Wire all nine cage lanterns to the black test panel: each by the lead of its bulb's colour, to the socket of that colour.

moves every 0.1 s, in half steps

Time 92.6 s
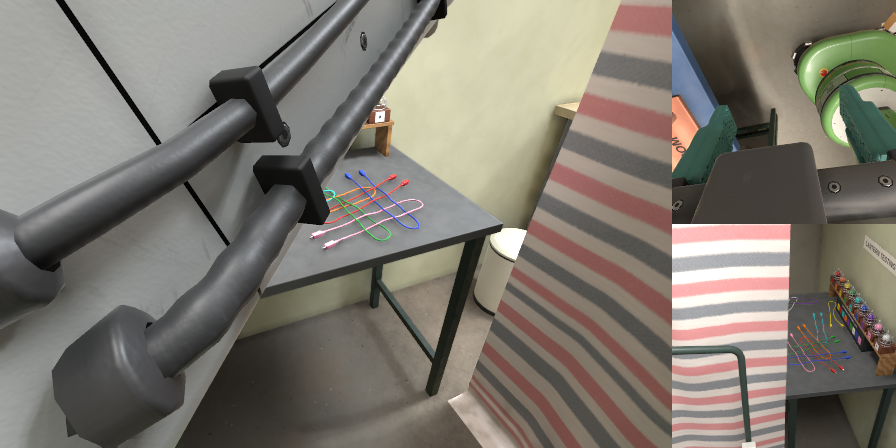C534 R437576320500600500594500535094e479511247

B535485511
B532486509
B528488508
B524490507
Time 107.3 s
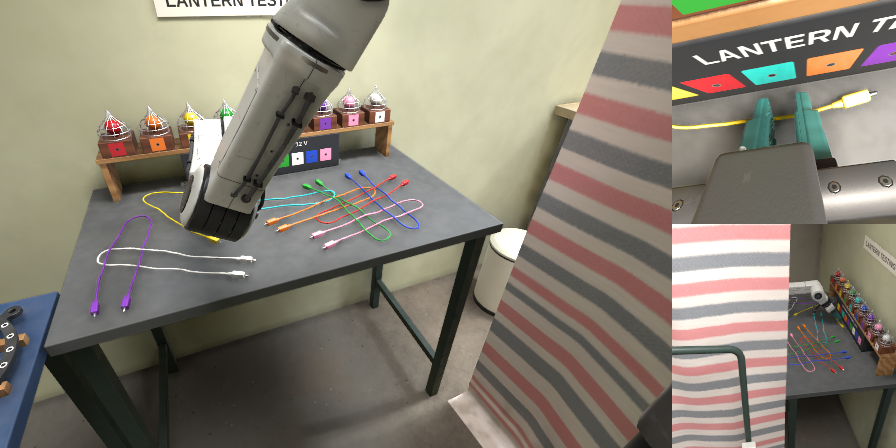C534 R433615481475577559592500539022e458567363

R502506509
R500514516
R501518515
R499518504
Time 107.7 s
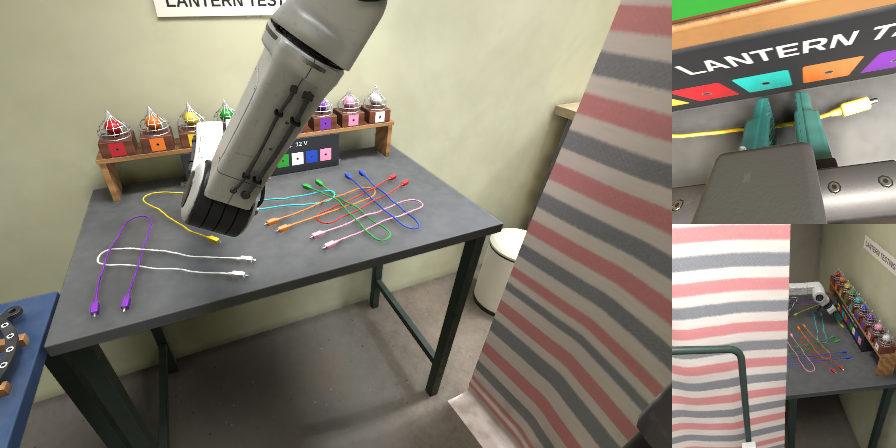C534 R433618483475577559592500538022e458566366

R505512489
R513504472e513514472
R518500459e520518457
R519500453
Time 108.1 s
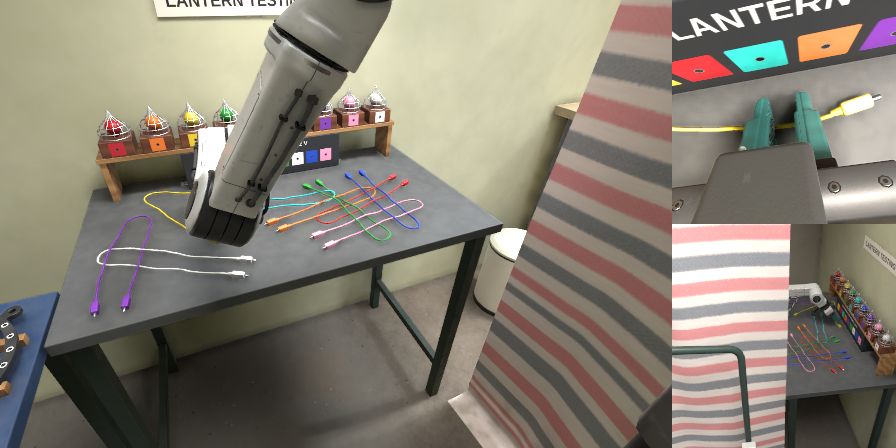C534 R435619478475576559592501538022e461569360

R518500459
R515498471
R511486486
R509474498498506500500
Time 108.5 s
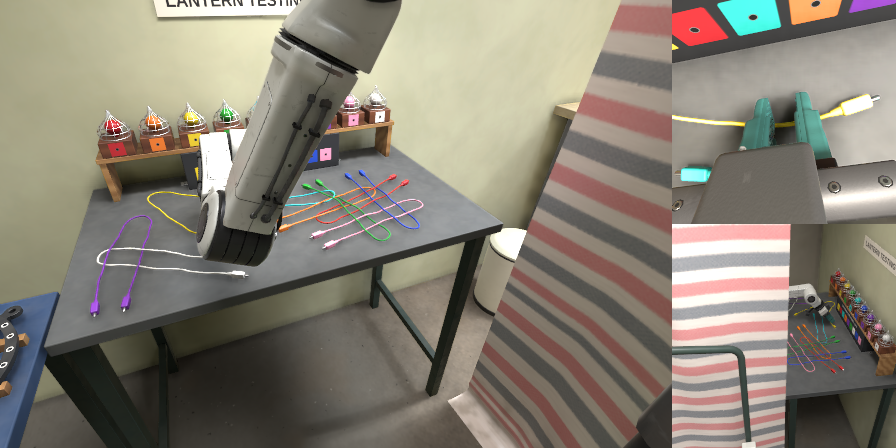C534 R438618471475576559592500538022e466572354

R509474504497520497500
R513482505493536496500
R517488506488550497500
R519490506488558499500
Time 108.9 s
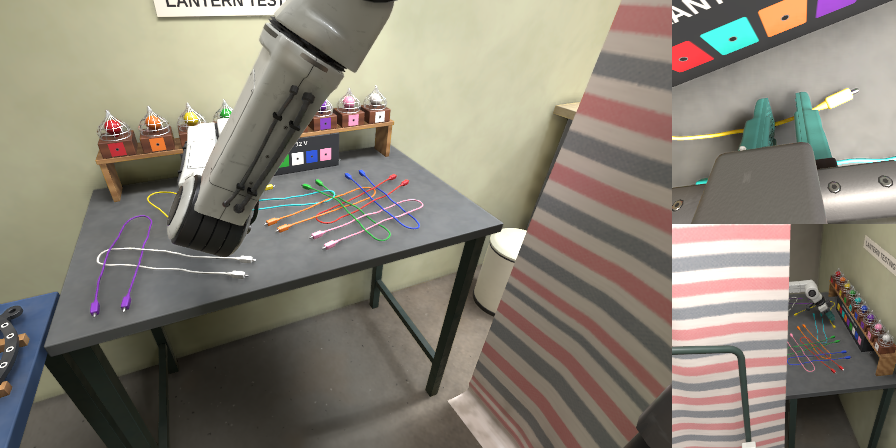C534 R441614472491580559599500515022e455565355

R518490504488562499500
R518492502487562501500
R518494502487562503500
R518494502487562503500
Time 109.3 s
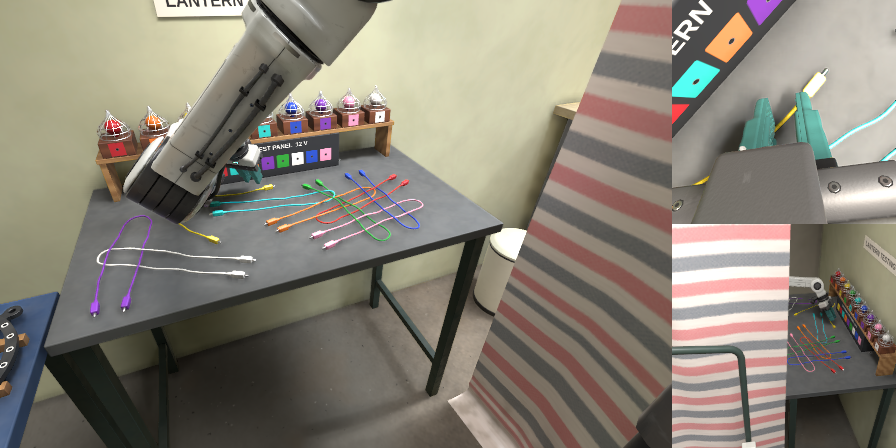C534 R445613473515585550595501470022e443555362

R518494502489562504500
R518496502488562506500
R516496502490558508500
R512496503492552508500e486466550
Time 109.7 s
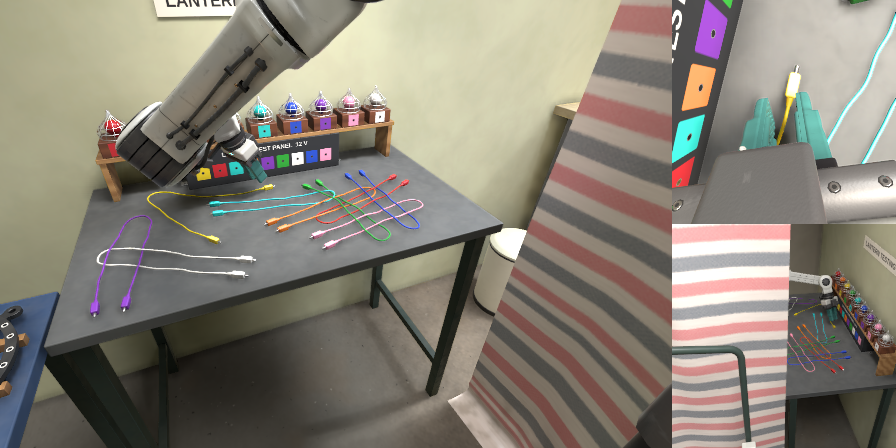C534 R448612474530590532573500431022e439547374

R512496503494544507500e490470543
R510496502497536505500
R508498502497526505500
R506498501497516503500
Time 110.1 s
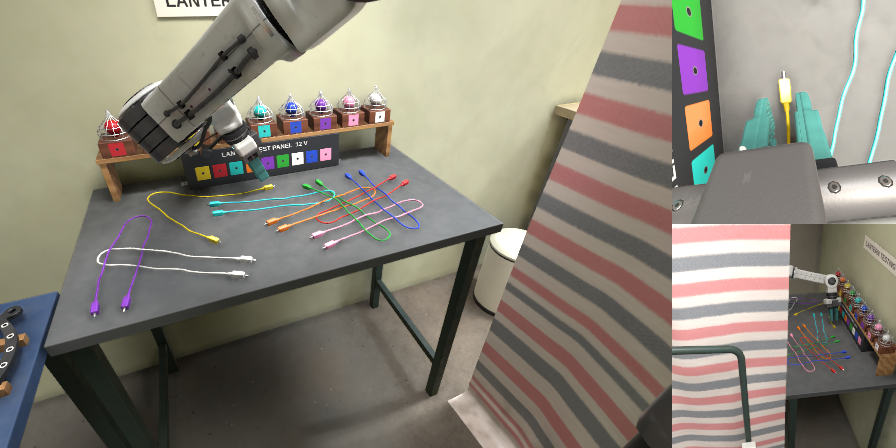C534 R450611474533592520551500414022e437542381

R504500501500508502500
hold
hold
R502510500500502500500
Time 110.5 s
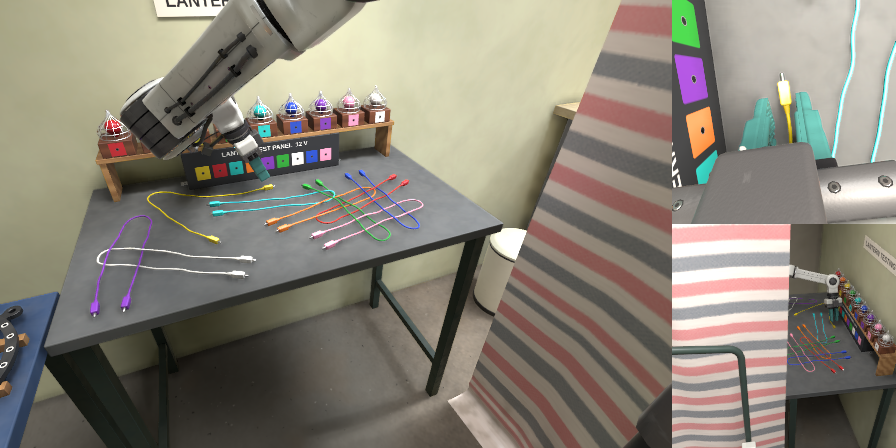C534 R451611474533593518548500412022e437542382

R505524503500504500500
R505532503500506500500
R503534503
R502528502500502500500
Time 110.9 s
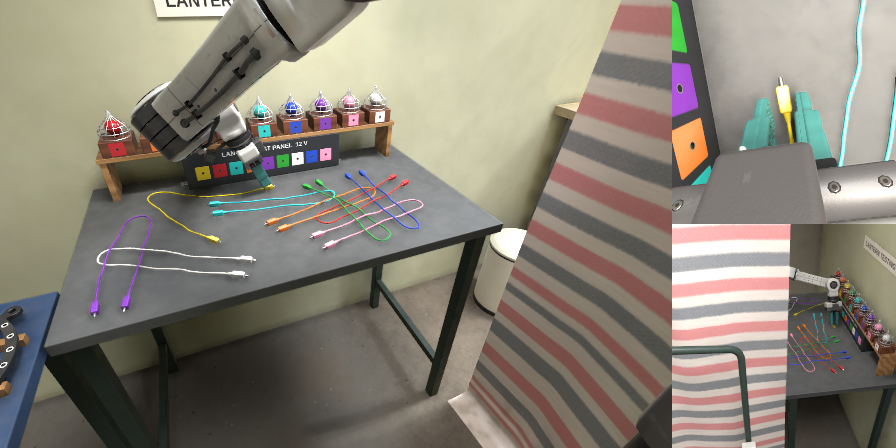C534 R452618475534593517545500411022e440544385

R502520500
hold
R500502500
R500500500
R500500500500500500478
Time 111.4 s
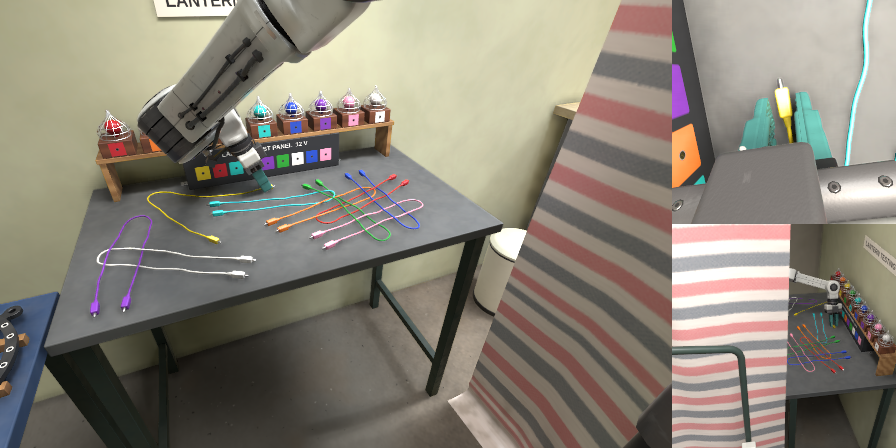C534 R452620475534593517545500411022e441545386

hold
hold
hold
hold
hold
